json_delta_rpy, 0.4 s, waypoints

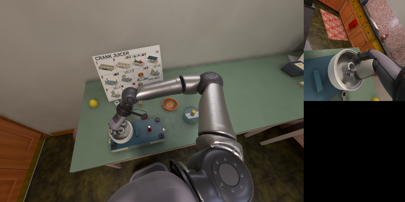R 346 40 124, 0 2 -100, -34 94 1, 21, tips 13 22 104, 20 56 105, 5 56 105, -8 36 47. Base. Head -22 55. Camera 118 -28 635, 53 -21 -82, -37 -93 0

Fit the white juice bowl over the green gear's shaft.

{"arm": {"position": {"x": 0.1, "y": 0.3, "z": -14.8}, "rotation": {"roll": 0.0, "pitch": -0.1, "yaw": 0.0}, "grip": 0.08, "thumb": {"thumb_x": 2.0, "thumb_y": 16.8, "thumb_z": -4.9}, "index": {"index_x": -1.5, "index_y": -9.4, "index_z": -2.6}, "middle": {"middle_x": -0.1, "middle_y": -7.5, "middle_z": -2.8}, "ring": {"ring_x": 0.0, "ring_y": -0.8, "ring_z": 0.6}}, "head": {"pan": 0.1, "tilt": -0.1}}
